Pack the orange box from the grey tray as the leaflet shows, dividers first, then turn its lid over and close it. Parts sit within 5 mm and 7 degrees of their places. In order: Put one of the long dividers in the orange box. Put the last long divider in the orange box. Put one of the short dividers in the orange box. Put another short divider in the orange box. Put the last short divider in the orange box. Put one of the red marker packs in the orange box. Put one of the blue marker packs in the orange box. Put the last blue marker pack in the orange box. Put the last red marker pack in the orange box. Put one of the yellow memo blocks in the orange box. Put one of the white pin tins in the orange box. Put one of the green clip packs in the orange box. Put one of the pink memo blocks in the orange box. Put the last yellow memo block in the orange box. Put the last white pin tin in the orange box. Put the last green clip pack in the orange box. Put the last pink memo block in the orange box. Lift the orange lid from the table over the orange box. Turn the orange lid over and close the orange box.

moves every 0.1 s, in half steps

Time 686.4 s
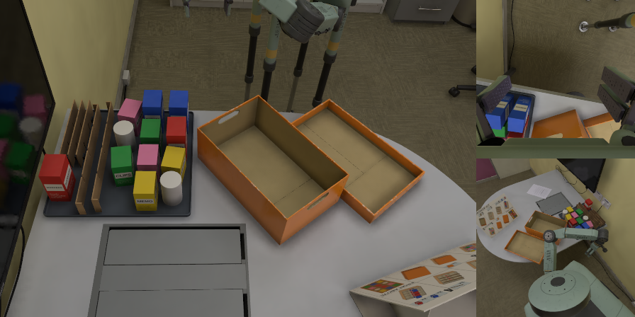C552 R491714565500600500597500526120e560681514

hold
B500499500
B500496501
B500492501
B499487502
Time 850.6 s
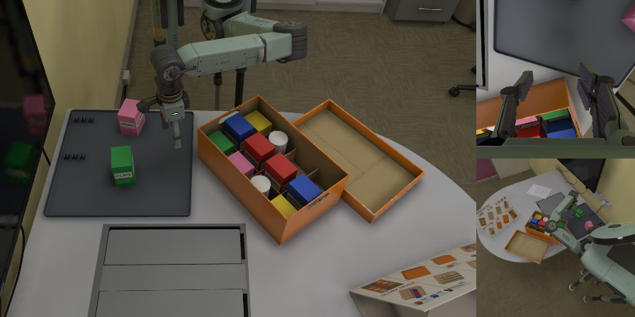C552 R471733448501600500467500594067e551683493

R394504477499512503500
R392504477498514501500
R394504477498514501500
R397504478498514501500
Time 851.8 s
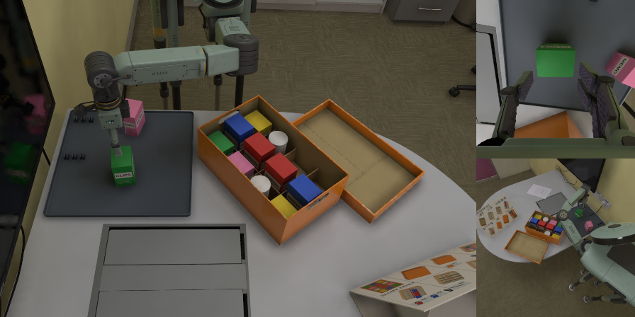C552 R436734441500600500481500598067e517685479

hold
hold
hold
hold
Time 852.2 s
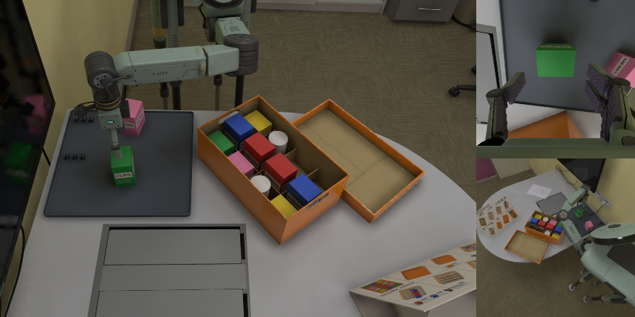C552 R436734441500600500481500598090e517685479

hold
R500512500
R500536500
R500558500
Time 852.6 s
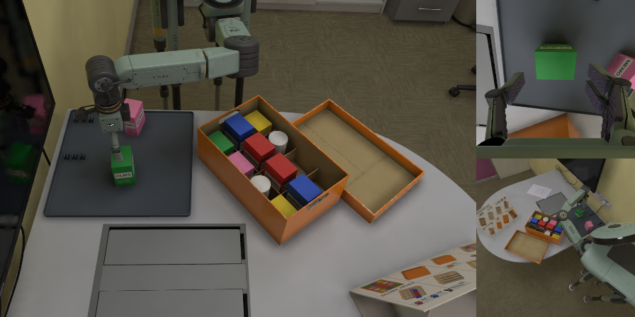C552 R436738441500600500481500598090e518686478

R500568500
R500564500
R500550500
R500532500
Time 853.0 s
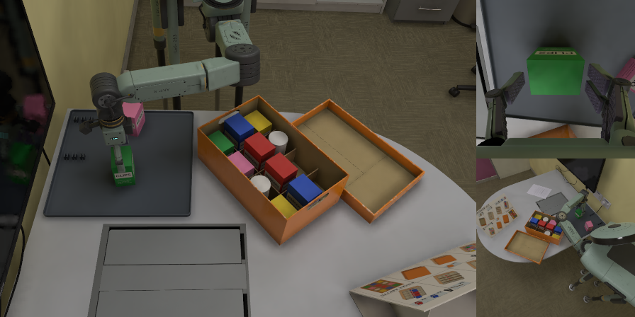C552 R436750441500600500481500598090e519692477

hold
hold
R500500500
hold
R500500500500500500482
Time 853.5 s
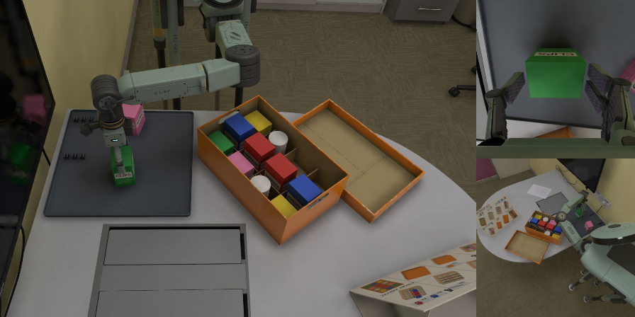C552 R436751441500600500481500598090e519693476

hold
hold
hold
hold
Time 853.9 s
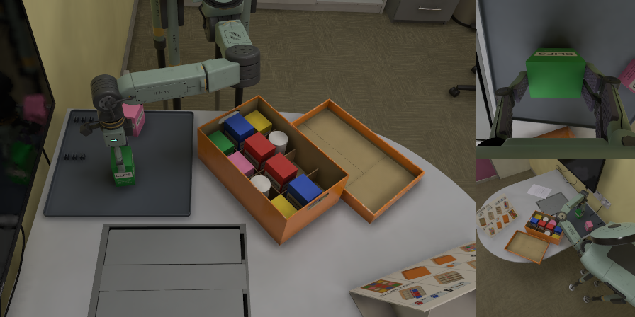C552 R436751441500600500481500598075e519693476

hold
hold
R500500500500500500496
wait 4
R500472500
R500442500
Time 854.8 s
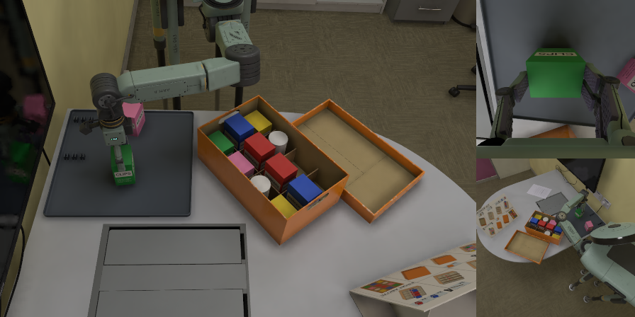C552 R436748441500600500481500598075e519692477

R500416500
R500408500
R504404498
R509404500
